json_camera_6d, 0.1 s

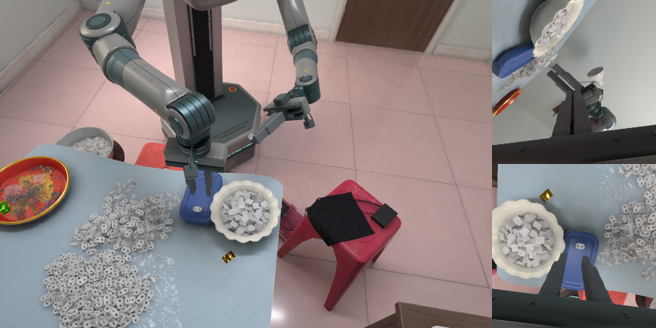R -114 65 771, -5 60 80, -99 -12 3, 30. L 27 -69 798, -62 61 -49, 65 5 -76, 2. Camera 775, 5 -60 -80
{"right": {"position": [-0.114, 0.065, 0.771], "rotation": [-0.117, 0.791, -0.601, -0.992, -0.122, 0.032], "gripper": 0.030}, "left": {"position": [0.027, -0.069, 0.798], "rotation": [0.436, 0.792, 0.427, 0.650, 0.052, -0.759], "gripper": 0.002}}

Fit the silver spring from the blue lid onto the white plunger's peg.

{"right": {"position": [-0.127, 0.097, 0.809], "rotation": [-0.159, 0.787, -0.596, -0.986, -0.155, 0.057], "gripper": 0.030}, "left": {"position": [0.027, -0.068, 0.798], "rotation": [0.731, 0.677, -0.087, 0.281, -0.414, -0.866], "gripper": 0.000}}
